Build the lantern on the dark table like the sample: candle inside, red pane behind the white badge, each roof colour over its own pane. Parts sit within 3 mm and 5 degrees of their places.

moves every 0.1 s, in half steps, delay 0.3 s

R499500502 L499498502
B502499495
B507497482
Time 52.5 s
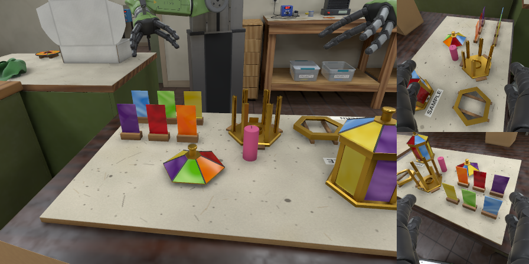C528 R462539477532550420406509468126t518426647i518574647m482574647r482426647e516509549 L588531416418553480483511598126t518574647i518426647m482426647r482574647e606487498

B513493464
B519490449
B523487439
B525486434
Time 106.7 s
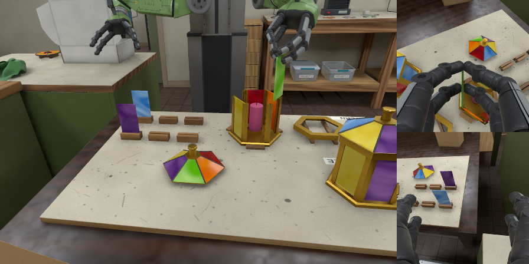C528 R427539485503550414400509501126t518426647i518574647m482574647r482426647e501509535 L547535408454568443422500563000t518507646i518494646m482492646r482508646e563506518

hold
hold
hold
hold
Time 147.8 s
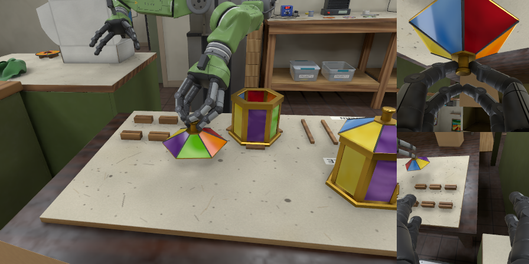C528 R427539485503550414400509501126t518426647i518574647m482574647r482426647e501509534 L494560379463571440585500448012t519514647i518486646m482493644r482507644e548512488

L576466565500454500500
Re500498500 L580484569501454498500e524518558
L581494572501454498500i501511495m500504498r500496498
L581498572498454499500
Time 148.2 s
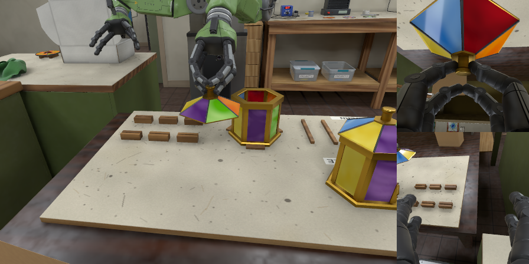C528 R427539485503550414400509501126t518426647i518574647m482574647r482426647e501509535 L506545389485571431598501479011t519514647i518486647m482494644r482506644e551514499

L578500569498458499500
L573500565501462498500
L561502555501470498500
L546508542501484498500i501512495m500505498r500495498
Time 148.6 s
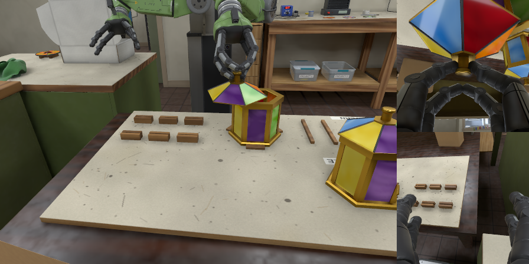C528 R427539485503550414400509501126t518426647i518574647m482574647r482426647e501508535 L523543403508571430599501512011t519514647i518486646m482494644r482506644e557517512

L528512526501494498500i501513495
L514512512i501513495
L505508504i501512495
Li501512496
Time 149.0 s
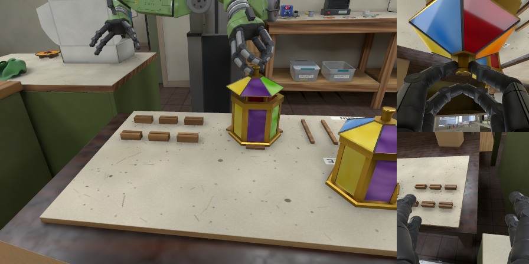C528 R427539485503550414400509501126t518426647i518574647m482574647r482426647e501508535 L537543415522571433595500532011t519514647i518486646m482494644r482506644e562517521

hold
hold
L499504502
L497508500500502500500i501511495m500504498r500496498
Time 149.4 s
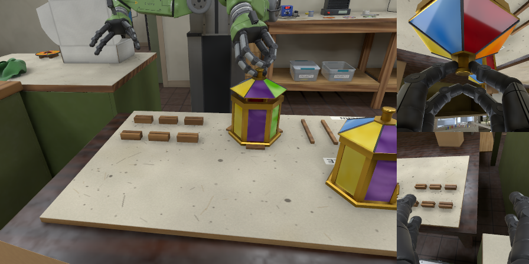C528 R427539485503550414400509501126t518426647i518574647m482574647r482426647e501508535 L538545416523571433595500533011t519514647i518487646m482494644r482506644e563517522

L499510502i501511495
L499512502t499493497i501511495
L500512503i501511496
L499510504t500494498i501509497m500503499r500497499
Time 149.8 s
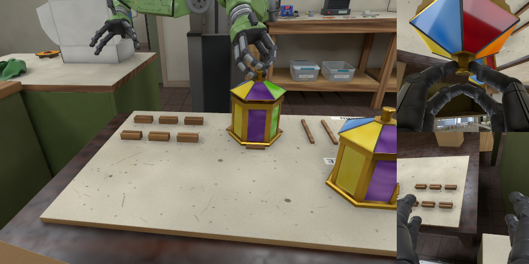C528 R427539485503550414400509501126t518426647i518574647m482574647r482426647e501508535 L538546416523571433595500532011t519514647i518487647m482494644r482506644e563517522

L499506504t500498499i500503499m500501500r500499500
Lt501500500i500499500m500499500r500501500
Lt500501500m500499500r500501500
Lt500502500i500498500m500498500r500502500
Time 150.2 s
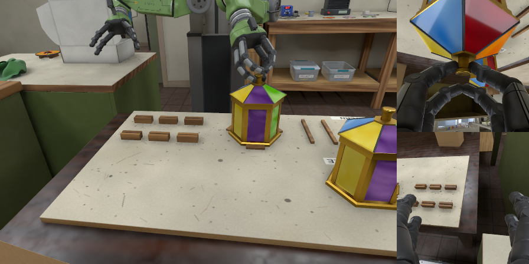C528 R427539485503550414400509501126t518426647i518574647m482574647r482426647e501508535 L538549416523571433595500532011t518514647i518487647m482494644r482506644e563518523

Lt500502500i500498500m500497500r500503500
Lt500505500i500494500m500492501r500508501
Lt500509500i500491500m500486502r500514502
Lm500487502r500513502
Lm500490501r500510501
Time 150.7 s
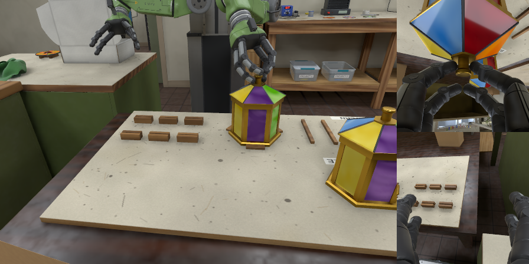C528 R427539485503550414400509501126t518426647i518574647m482574647r482426647e501508535 L538550416523571433595500532017t519517647i518484647m482491644r482509644e563518523

hold
hold
hold
hold
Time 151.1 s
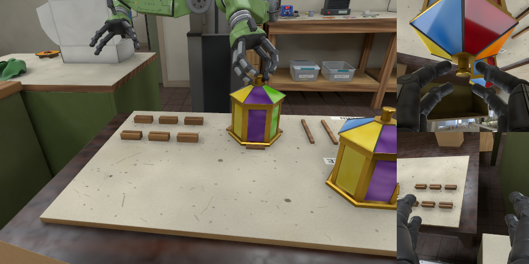C528 R427539485503550414400509501126t518426647i518574647m482574647r482426647e501508535 L538550416523571433595500532034t519525647i518476647m482477646r482523646e563518523

L502484501t500501500i500498500m500498501r500502501
L500468503t500502500i500497500m500497501r500503501
L497452510t500504500i500496500m500495500r500505500
L493444520t500502500i500498500m500498500r500502500
L487438539t500506500i500494500m500494500r500506500
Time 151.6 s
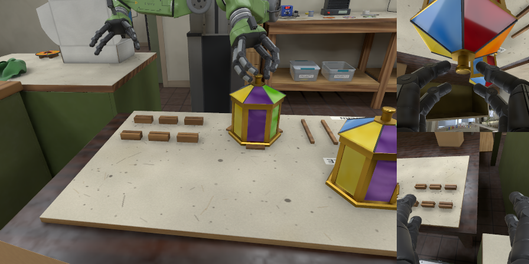C528 R427539485503550414400509501126t518426647i518574647m482574647r482426647e501509535 L538547416522571433595500532035t519526647i518475647m482475647r482525647e563518523

L483438557t500502500i500498500m500498500r500502500
L482448558t500506500i500493500m500493500r500507500
L484458552t500501500i500498500m500498500r500502500
L487472539t500505500i500494500m500494500r500506500
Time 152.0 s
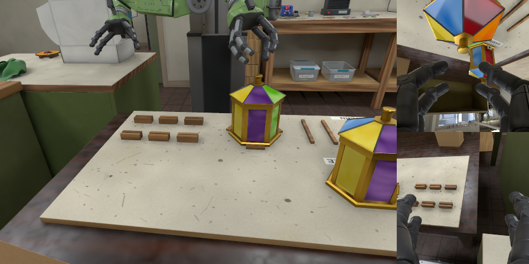C528 R427539485503550414400509501126t518426647i518574647m482574647r482426647e501508535 L536536422522571433595500531045t519531647i518470647m482470647r482530647e564516523

L492482525500500500500
L497492510
L499496504
hold
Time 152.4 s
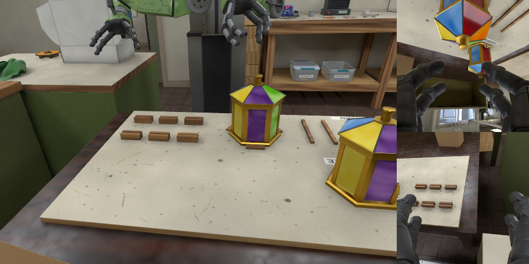C528 R427539485503550414400509501126t518426647i518574647m482574647r482426647e501508535 L533528432522571433595500532053t519535647i518466647m482466647r482534647e566515526

hold
hold
L500500500
hold
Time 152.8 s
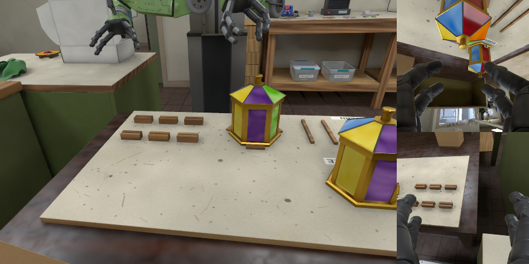C528 R427539485503550414400509501126t518426647i518574647m482574647r482426647e501508535 L532527433522571433595500531057t519537647i518463647m482463647r482537647e567514526

hold
hold
hold
hold
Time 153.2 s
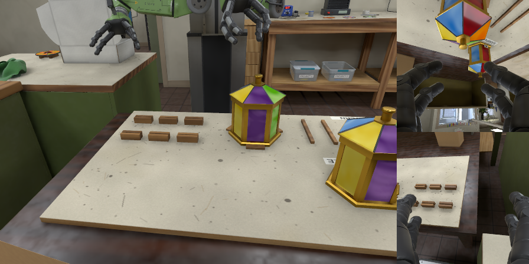C528 R427539485503550414400509501126t518426647i518574647m482574647r482426647e501508535 L532527433522571433595500531057t519537647i518463647m482463647r482537647e567514526

hold
hold
hold
hold
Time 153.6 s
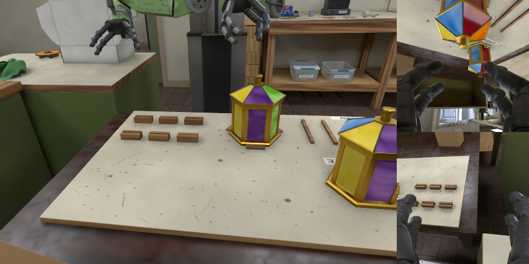C528 R427539485503550414400509501126t518426647i518574647m482574647r482426647e501508535 L532527433522571433595500531057t519537647i518463647m482463647r482537647e567514526

done
